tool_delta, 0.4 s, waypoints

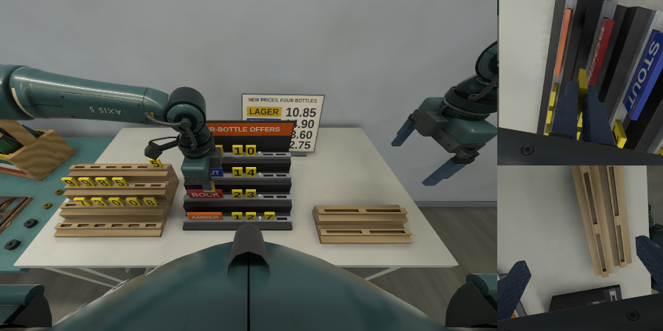R 372 287 278, 1 100 1, 0 1 -100, 110. L -106 369 271, -1 100 0, 0 0 100, 7. Base. Head 0 48. Camera 532, 0 74 67, 100 0 0

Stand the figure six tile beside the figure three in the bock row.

R500500500500500500500 L353518503500500500493
